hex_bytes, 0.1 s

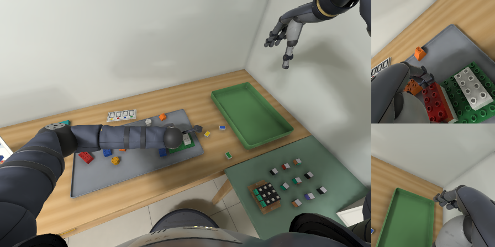R 266 232 428, 0 100 0, -7 0 100, 96, tips 15 -12 123, 21 106 124, 4 106 125, -13 107 122, -28 104 102. L -60 623 366, 2 100 2, 32 1 -95, 58, tips 15 -9 124, 23 -82 125, 6 -82 125, -10 -43 55, -22 -42 50. Camera 666, 0 80 59, 100 0 0

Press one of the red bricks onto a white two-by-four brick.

8008008008008008000008008008008008008008008008008008008008008008008008007DE8008008008A07F48A78198067AC8078017B380D800800800800800800
